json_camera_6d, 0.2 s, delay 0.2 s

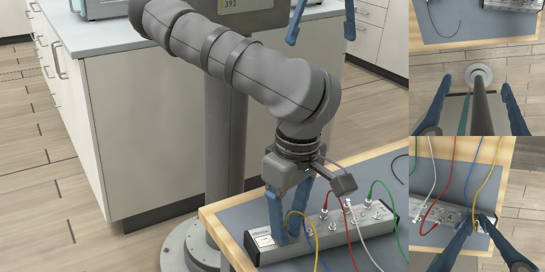R 135 158 685, 1 85 52, -75 35 -56, 10. L 253 -216 901, 1 86 52, -98 11 -17, 124. Camera 546, -1 -86 -52
{"right": {"position": [0.135, 0.158, 0.685], "rotation": [0.664, 0.381, -0.643, -0.747, 0.352, -0.563], "gripper": 0.010}, "left": {"position": [0.253, -0.216, 0.901], "rotation": [0.206, 0.505, -0.838, -0.979, 0.113, -0.173], "gripper": 0.124}}

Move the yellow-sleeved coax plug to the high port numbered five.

{"right": {"position": [0.135, 0.155, 0.683], "rotation": [0.910, 0.208, -0.359, -0.415, 0.476, -0.775], "gripper": 0.000}, "left": {"position": [0.253, -0.216, 0.901], "rotation": [0.206, 0.505, -0.838, -0.978, 0.113, -0.173], "gripper": 0.124}}
